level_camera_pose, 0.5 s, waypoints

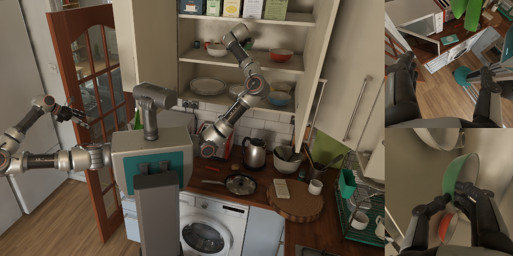R 304 409 1664, 23 50 83, 10 -86 49, 0, tips 0 -3 141, 23 18 146, 0 11 148, -23 16 146. L -578 741 1289, 64 67 38, 55 -6 -83, 126, tips 0 76 145, 23 -74 147, 0 -74 147, -23 -74 147. Base. Camera 2225, 1 51 86, 100 -1 0
R576602666523550583510414549000t500500500i500500500m500500500r500500500 L356685572564567538555494417126t500500500i500500500m500500500r500500500 B500500500

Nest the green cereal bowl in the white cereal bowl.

R553597670522549585508413548000t500514493i500484493m500480489r500488494
